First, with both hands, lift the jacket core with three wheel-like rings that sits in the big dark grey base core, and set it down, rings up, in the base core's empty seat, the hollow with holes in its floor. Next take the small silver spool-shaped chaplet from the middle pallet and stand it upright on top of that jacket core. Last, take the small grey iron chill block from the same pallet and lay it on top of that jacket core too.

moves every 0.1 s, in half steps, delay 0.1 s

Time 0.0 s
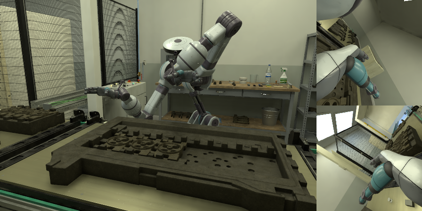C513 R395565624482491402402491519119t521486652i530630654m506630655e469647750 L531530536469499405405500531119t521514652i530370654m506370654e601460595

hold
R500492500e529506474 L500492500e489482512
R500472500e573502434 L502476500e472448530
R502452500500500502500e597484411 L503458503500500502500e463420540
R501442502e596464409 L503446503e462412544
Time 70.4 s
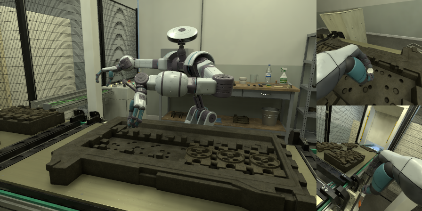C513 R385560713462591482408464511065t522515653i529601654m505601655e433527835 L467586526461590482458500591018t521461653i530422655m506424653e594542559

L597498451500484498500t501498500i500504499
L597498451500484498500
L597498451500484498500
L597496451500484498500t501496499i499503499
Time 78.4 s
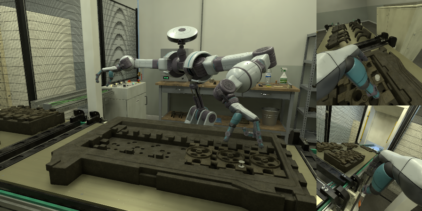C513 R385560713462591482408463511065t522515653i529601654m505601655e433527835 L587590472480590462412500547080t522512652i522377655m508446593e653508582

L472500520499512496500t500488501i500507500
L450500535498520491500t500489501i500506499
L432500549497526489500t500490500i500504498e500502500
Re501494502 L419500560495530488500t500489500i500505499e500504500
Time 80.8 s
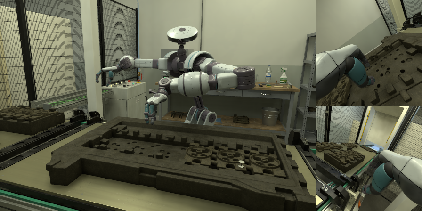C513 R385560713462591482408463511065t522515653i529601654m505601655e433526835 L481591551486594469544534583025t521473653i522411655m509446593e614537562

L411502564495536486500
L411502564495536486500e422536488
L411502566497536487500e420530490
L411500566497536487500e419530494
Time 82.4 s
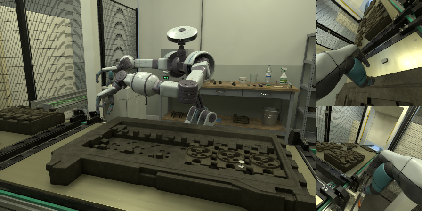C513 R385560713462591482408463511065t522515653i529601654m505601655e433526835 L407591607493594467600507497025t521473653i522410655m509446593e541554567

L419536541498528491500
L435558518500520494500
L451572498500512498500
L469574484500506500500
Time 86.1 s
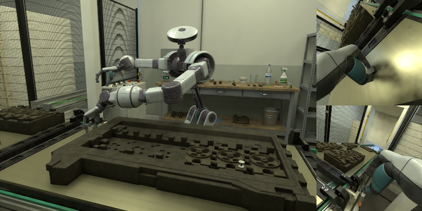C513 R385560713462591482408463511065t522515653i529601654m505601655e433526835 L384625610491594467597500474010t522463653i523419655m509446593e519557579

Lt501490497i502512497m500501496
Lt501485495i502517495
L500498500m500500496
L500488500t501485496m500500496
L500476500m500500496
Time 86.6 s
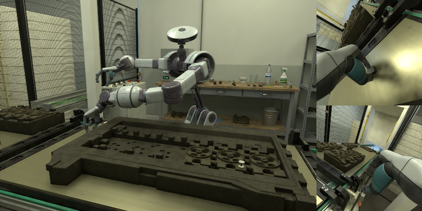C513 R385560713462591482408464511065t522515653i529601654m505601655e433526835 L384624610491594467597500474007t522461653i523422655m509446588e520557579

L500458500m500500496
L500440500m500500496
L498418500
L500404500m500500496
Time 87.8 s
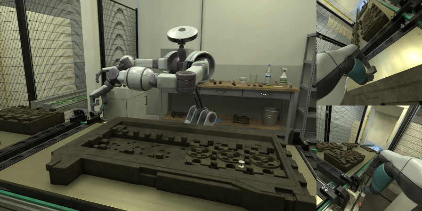C513 R385560713462591482408463511065t522515653i529601654m505601655e433526836 L406588591496594466599501490008t522461653i523421655m509444578e542540565

L586500431500482498500
L586498431500482498500
L586498431499482498500
L586498431499484498500
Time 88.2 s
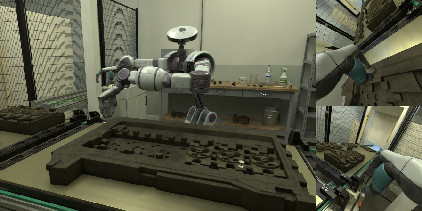C513 R385560713462591482408463511065t522515653i529601654m505601655e433526835 L423588578500594466600500501008t522461653i523421655m509444578e556539560

L585498433500484498500
L585498433500482500500
L585500433500482500500
L585498433500482498500e581482498
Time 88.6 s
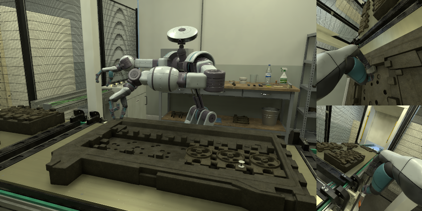C513 R385560713462591482408464511065t522515653i529601654m505601655e433526835 L444588561505594466599501515008t522461653i523421655m509444578e580537558

L583498433500482498500e576482501
L583498433500484500500e581484504
L585500433500484498500e577488507
L586496431499482498500e578484510
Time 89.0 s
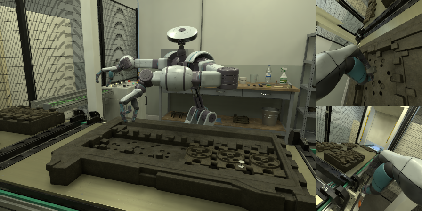C513 R385560713462591482408463511065t522515653i529601654m505601655e433526835 L462588547509594468596500528008t522461653i523421655m509444578e597533558

L586498431499482498500
L586498431500482500500
L585498433500482500500
L585498433498484500500
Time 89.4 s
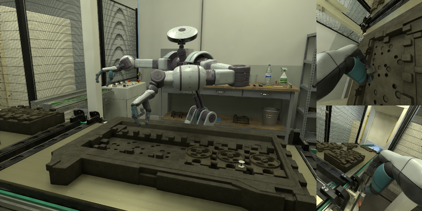C513 R385560713462591482408463511065t522515653i529601654m505601655e433526835 L481588532514594469591500540008t522461653i523421655m509444578e613530562

L584498431499484498500
L586498431500482498500
L585498433500482500500
L585496433500482500500
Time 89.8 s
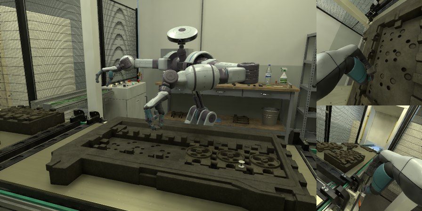C513 R385560713462591482408463511065t522515653i529601654m505601655e433526835 L500588517518594471586500552008t522461653i523421655m509444578e626527566

L585496433500484500500
L586498431498484500500
L586500431498482500500
L583498433500482500500e537496518
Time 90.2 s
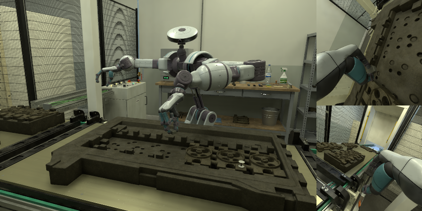C513 R385560713462591482408463511065t522515653i529601654m505601655e433526835 L518587502521594473578500562008t522461653i523421655m509444578e636523570

L585498433500482500500
L586496431498482500500
L585502433499484498500
L580508436498484500500
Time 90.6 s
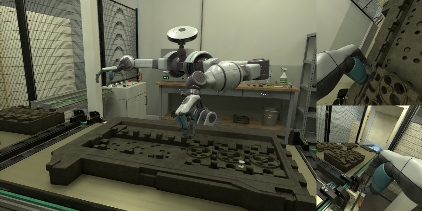C513 R385560713462591482408463511065t522515653i529601654m505601655e433526835 L537587487525594477570500572008t522461653i523421655m509444578e642522574

L570528446500486500500
L555546456500490500500
L536558472498494500500e502510500
L518558486498496500500e495508497
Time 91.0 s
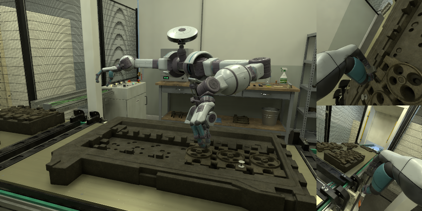C513 R385560713462591482408463511065t522515653i529601654m505601655e433526835 L549597477527594479564499577008t522461653i523421655m509444578e644522575

L505546495e495506497
L502532500e495502497
L498512501
hold
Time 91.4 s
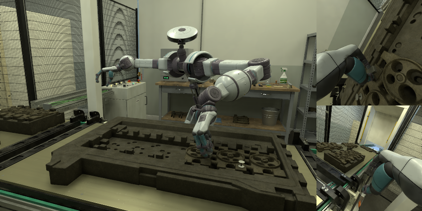C513 R385560713462591482408463511065t522515653i529601654m505601655e433526835 L550604476527594479563500578008t522461653i523421655m509444578e642523574

hold
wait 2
L499506496
L498512493
L498518493
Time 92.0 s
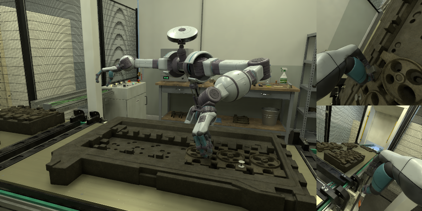C513 R385560713462591482408463511065t522515653i529601654m505601655e433526835 L550604476527594479563500578008t522461653i523421655m509444578e642523574

L499518496
L500516498
L500512500
hold
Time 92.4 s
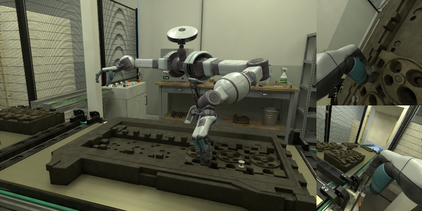C513 R385560712462591482408463511065t522515653i529601654m505601655e433526835 L549609475527594479563500578008t522461653i523421655m509444578e640524573

hold
hold
L500502500t502489497i502512497
Lt501496499i501504499
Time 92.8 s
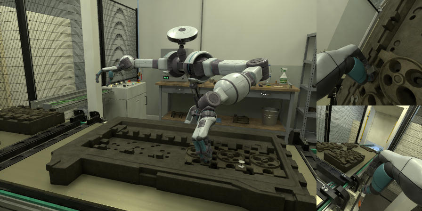C513 R385560713462591482408463511065t522515653i529601654m505601655e433526835 L549609475527594479563500578008t522461653i523421654m509444578e640524573

Lt500501500i500499500
hold
Li500499500
Lt500501500i500499500
Lt500503500i500497500
Lt500508500i499492500m500501504
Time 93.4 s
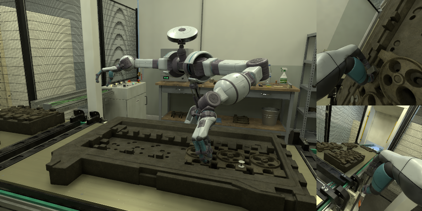C513 R385560713462591482408463511065t522515653i529601654m505601655e433526835 L549609475527594479563500578012t522464653i523420655m509444578e640524573

Lt500508500i499489500m500502508
Li498490500m500502509
Li499495500m500500509
Li500501500
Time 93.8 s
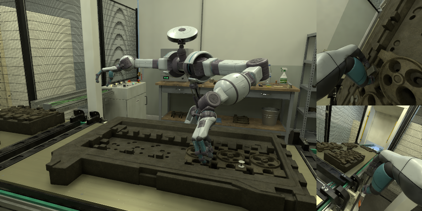C513 R385560713462591482408463511065t522515653i529601654m505601655e433526835 L549609475527594479563500578024t522472653i522409654m509446586e640524573

L500496500i501503500m500499504
L500486502
L497474503i500502500
L492462506
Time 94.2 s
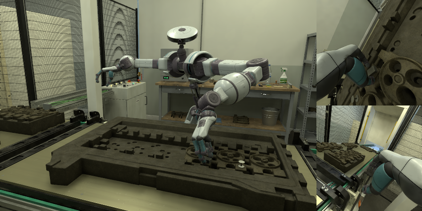C513 R385560713462591482408463511065t522515653i529601654m505601655e433526835 L549607475527594479563500578024t522472653i523411654m509445592e641523573

L487450511
L482436522
L483426535
L501430552500500500500e537492524
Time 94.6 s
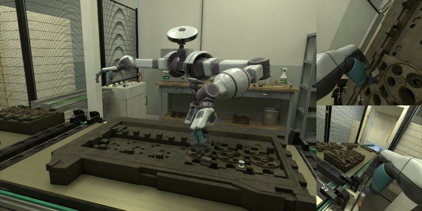C513 R385560712462591482408463511065t522515653i529601654m505601655e433526835 L546596479527594478563500578024t522472653i522412654m509445592e643521575

L524440566e555488537
L539450574e563486545
L545454575e560484546
L545460575e561484551
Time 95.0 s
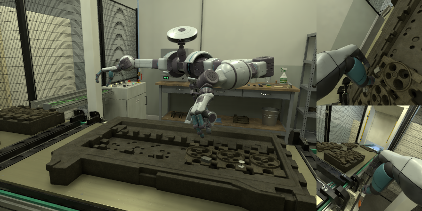C513 R385560713462591482408463511065t522515653i529601654m505601655e433526835 L552583493526594478563501578024t522472653i522412654m509445592e656519584

L541462573e559482552
L537470563e548488545
L530472551
L524480537
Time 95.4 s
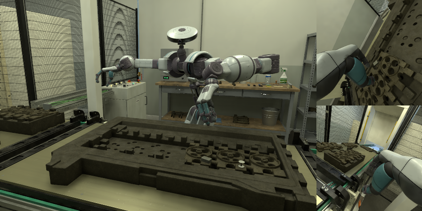C513 R385560713462591482408463511065t522515653i529601654m505601655e433526835 L560575508526594477563501578024t522472653i522412654m509445592e667516593

L516488525
L507496512
hold
hold
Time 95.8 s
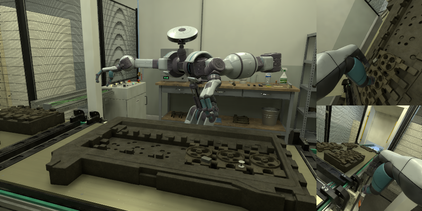C513 R385560713462591482408463511065t522515653i529601654m505601655e433526835 L563573513526594478563500578024t522472653i522412654m509445592e669515596

hold
hold
hold
hold
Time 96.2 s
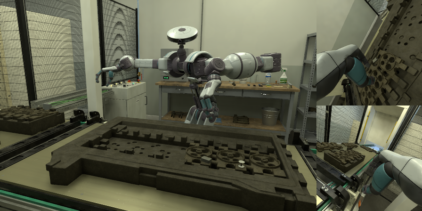C513 R385560713462591482408463511065t522515653i529601654m505601655e433526835 L563573513527594478563500578024t522472653i522412654m509445592e669515596

hold
hold
hold
hold
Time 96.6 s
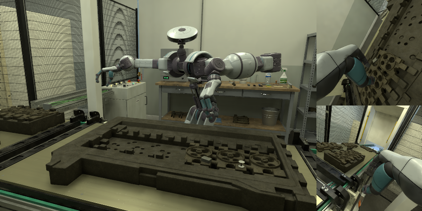C513 R385560713462591482408463511065t522515653i529601654m505601655e433526835 L563573513527594479563500578024t522472653i522412654m509445592e669515596

hold
hold
hold
hold
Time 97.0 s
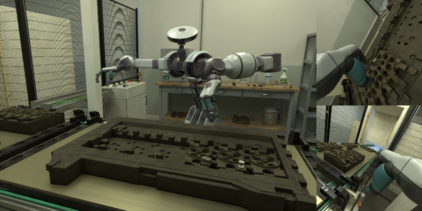C513 R385560713462591482408463511065t522515653i529601654m505601655e433526835 L563573513527594479563500578024t522472653i522412654m509445592e669515596

done
